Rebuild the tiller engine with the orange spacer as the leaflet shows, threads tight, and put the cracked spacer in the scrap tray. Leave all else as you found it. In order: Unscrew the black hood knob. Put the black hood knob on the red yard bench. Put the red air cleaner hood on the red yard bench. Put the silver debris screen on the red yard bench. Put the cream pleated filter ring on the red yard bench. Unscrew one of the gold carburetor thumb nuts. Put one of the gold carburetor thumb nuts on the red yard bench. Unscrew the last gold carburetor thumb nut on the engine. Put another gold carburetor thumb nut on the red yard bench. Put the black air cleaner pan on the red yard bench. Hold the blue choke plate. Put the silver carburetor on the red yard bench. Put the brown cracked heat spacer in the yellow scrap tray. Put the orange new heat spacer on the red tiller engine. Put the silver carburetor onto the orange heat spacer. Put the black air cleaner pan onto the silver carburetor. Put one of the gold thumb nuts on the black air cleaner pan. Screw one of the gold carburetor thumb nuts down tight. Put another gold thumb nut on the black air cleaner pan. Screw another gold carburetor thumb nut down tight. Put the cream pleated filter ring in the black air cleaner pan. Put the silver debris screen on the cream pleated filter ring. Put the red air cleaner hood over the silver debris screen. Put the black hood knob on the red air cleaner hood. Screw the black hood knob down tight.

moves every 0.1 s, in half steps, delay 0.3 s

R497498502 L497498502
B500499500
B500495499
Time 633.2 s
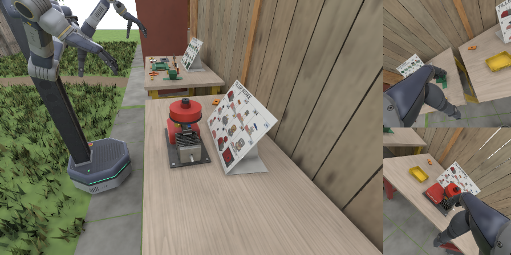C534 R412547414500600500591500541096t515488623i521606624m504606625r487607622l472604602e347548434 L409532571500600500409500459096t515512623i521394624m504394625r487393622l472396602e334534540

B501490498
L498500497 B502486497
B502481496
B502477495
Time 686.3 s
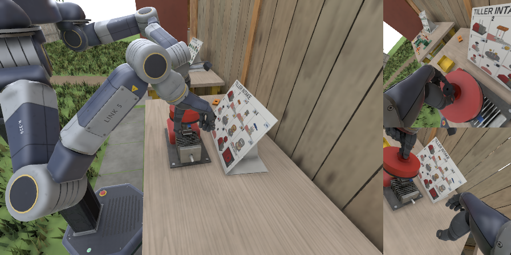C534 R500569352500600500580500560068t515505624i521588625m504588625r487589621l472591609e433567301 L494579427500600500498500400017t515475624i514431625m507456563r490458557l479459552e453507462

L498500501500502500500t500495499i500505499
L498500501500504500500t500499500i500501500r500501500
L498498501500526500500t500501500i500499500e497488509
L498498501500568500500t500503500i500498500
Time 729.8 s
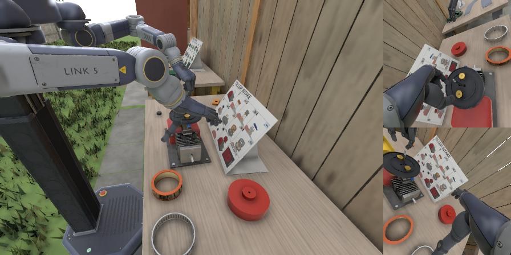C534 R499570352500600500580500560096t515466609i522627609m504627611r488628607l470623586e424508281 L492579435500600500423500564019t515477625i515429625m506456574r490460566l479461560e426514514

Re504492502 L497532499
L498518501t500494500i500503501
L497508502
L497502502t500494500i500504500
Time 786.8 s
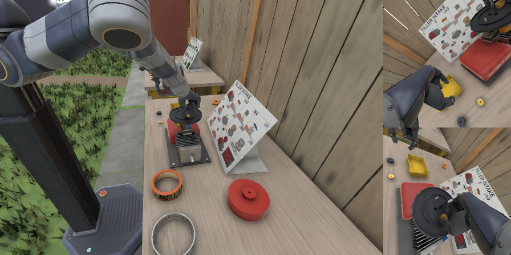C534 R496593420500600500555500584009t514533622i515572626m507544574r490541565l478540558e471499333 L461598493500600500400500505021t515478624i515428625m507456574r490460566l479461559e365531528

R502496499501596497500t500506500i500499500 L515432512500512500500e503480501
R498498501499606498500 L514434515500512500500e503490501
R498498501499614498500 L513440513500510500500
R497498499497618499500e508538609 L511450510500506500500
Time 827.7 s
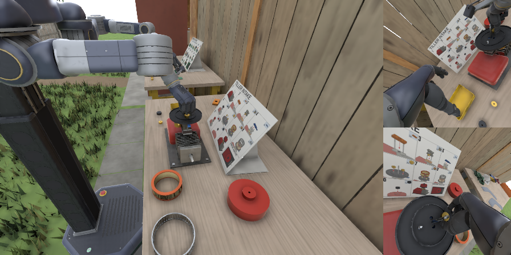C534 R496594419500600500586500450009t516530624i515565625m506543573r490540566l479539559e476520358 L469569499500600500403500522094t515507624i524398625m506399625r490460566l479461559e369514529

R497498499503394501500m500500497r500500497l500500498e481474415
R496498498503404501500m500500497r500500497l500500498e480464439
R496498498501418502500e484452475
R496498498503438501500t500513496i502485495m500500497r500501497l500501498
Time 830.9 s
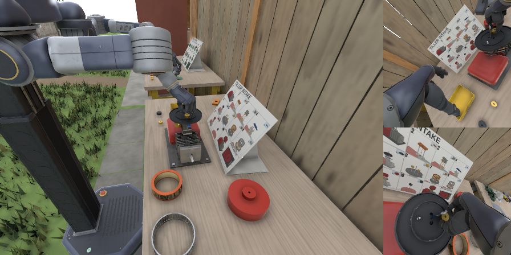C534 R496594419500600500598500479009t519530624i515564625m506543572r490540564l479539558e477516351 L469569499500600500403500523094t515507624i524398625m506399625r490460566l479461559e369514529

R494492499501412502500e481452463
R496492498501430502500t492511496i504480493m500500497r499500497l500500498e485450484
R501492494503446501500t492509497i503481494m500500497l500500498e489466490
R503492493502454499500t492508497i503483494m500500497r500501498e494492487
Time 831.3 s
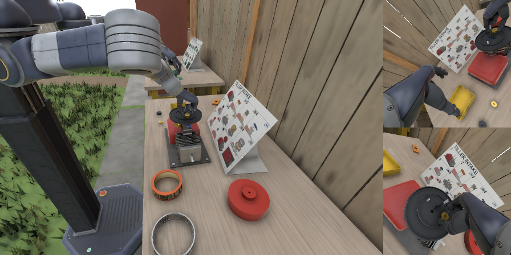C534 R496594419500600499582501558007t521532623i515565626m507544568r491540561l480539555e473510332 L469569499500600500403500522094t515507624i524398625m506399625r490460566l479461559e369514529

R505494492502472499500t498510497i502486495m500501498l500501499e498506489
Rt500509497i501489496m500501498l500501499e499506491
Rt503508498i501490497r499501499
Rr499501499l500501499
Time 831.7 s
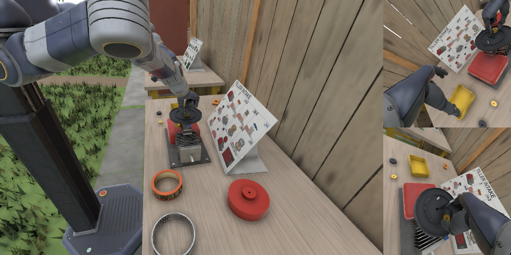C534 R494593420500600499547501588004t514533623i516560625m507544565r490540558l479539553e471503329 L468569499500600500403500522094t515507624i524398625m506399625r490460566l479461559e369514529

R503504493t502507498i501491497
R503510493t501504499i500494498r500502499l500501499
R503516493t500502499i500495498r500501499
R502516492t499500500i500498499m500500502r500500501l500500501
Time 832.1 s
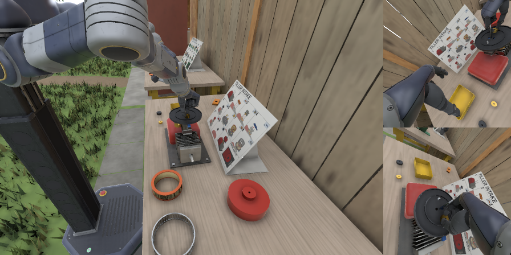C534 R495592420500600500543499590001t515535623i517558624m507545563r490541557l479541552e470503328 L469569499500600500403500522094t515507624i524398625m506399625r490460566l479461559e369514529

R502516492498506501500t499495501i499504500m500497504r500499504l501499504
R502516492497522502500t500490502i499509501m500499506r500498508l501498507e504502514
R500516493497538502500t500489502i499510501m499500509r500499505l500499504e506518506
R500516493498548501500t499486503i499510502e509542499
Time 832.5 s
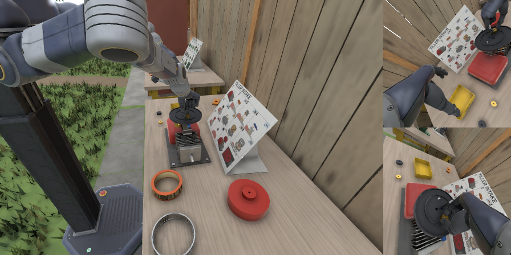C534 R495592420501600501543499590001t516535622i516559624m507545563r490542556l478542551e471504328 L468569499500600500403500522094t515507624i524398625m506399625r490460566l479461559e369514529

R501506497500568500500i499506501r500500502l500500502e513556501
R501496497502586499500t500498500i500501500
R500496500501598497500t500502500i500498500r500500502e521536565
R498498501499610498500r500500502e522526593
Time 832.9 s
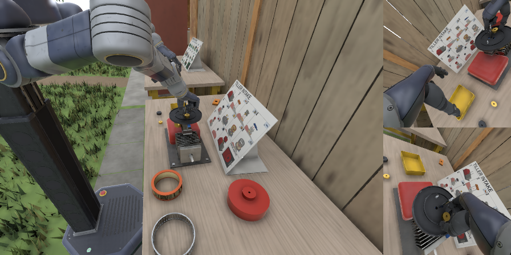C534 R495595419499600499563501578016t515525624i515570625m506543573r490541563l478540557e472507329 L469569499500600500403500522094t515507624i524398625m506399625r490460566l479461559e369514529

R499498503499616498500t500501500i500498500l501499501e516530611
R498500501500618500500e508528609
R496500498498610501500t500506500i500493500e499518603
R495498496497594499500i500494500
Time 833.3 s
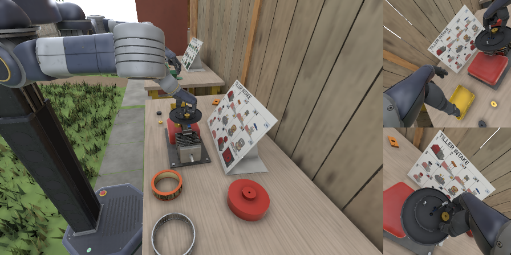C534 R496594419500600500599500516018t515524625i515571626m506543574r490540565l478540559e476516340 L469569499500600500403500522094t515507624i524398625m506399625r490460566l479461559e369514528

R496496498497552499500t500505500i500495500
R496498498498488501500t500505498i500494498r500500499
R498498497500434500500t501511497i502488496m500500497r500500497l500500498e504476455
R500498496500402500500t501512497i502486496l501500497
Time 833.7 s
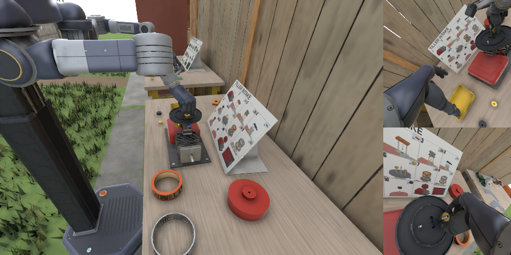C534 R496594419500600501580500440011t515528625i515566626m506543574r490540566l479539560e476521360 L469569499500600500403500522094t515507624i524398625m506399625r490460566l479461559e369514529

R498496497500388500500t501515496i502484495m500500497r500500497e497464407
R496496498501382502500t501516495i502484495m500500497r500500497l501500497e488462401
R496494498501388502500t501515495i502485495m500500497r500500497
R496494498500400500500t500513496i502486496m500500497r500500497l500500498e480476418
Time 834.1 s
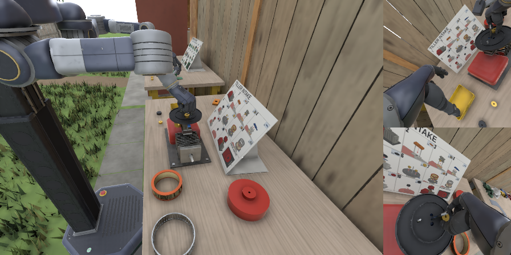C534 R496594419500600500596500474009t515530624i516564625m506544571r490540564l479539558e477518352 L469569499500600500403500522094t515507624i524398625m506399625r490460566l479461559e369514529

R496494498500408500500t500512497i502487496m500500497r500500497l500500498e480458451
R496494498503424501500t500511497m500500497l500500498e483448478
R498492497503442501500t500510497i502487496m500500497r500501498l500501498
R499492498503452501500t501508498i502488497r500501498
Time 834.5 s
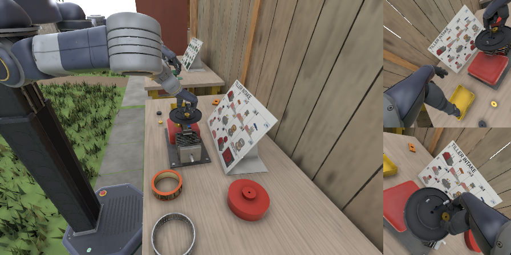C534 R496594419500600499585501553008t516531624i515564625m506544568r490540560l479539555e473511332 L469569499500600500403500522094t515507624i524398625m506399625r490460566l479461559e369514529

R499494498503466501500t501507498i502489497m500501498l500501499
R499496498503484501500r499501499l500501499
hold
Rr500501499l500501499
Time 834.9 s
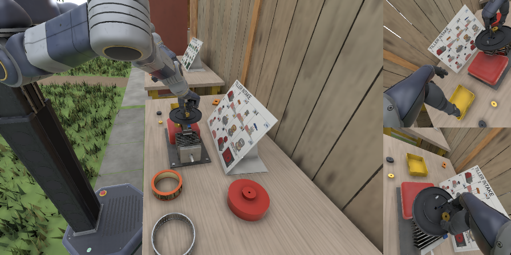C534 R495593419500600499550501587008t515531624i515565626m506544564r490541558l479540552e471503329 L469569499500600500403500522094t515507624i524398625m506399625r490460566l479461559e369514529

Rt501510497i502488496r500502499
R499490498t501511497i502487496
R498478497t501512497e497486502
R498458497t501515495i502485495
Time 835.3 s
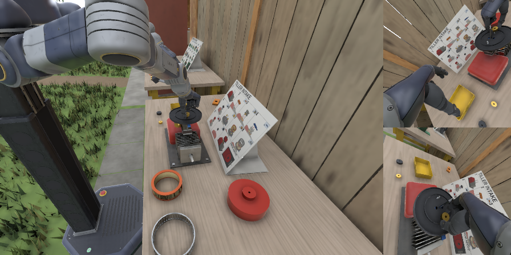C534 R496592419500600500543500590009t515530624i515564625m506545563r490542557l478541551e471505327 L469569499500600500403500522094t515507624i524398625m506399625r490460566l479461559e369514529

R497440499t501516495i502484495
R497430499t501517495i502483495
R496430498t501516495e488490481
R501442490500502500500e491508475
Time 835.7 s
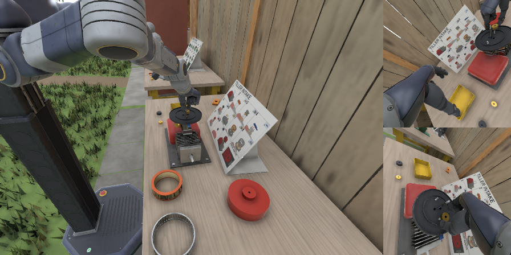C534 R496588419500600500543500590009t515530624i516563625m506545563r490543556l478541551e469502326 L469569499500600500403500522094t515507624i524398625m506399625r490460566l479461559e369514529

R505458482500504500500t501514496i503485495e493520471
R510484467500506500500t500512497i502486496e492520469
R516512454500510500500t500511497i502488496
R520536442500516500500t500510497
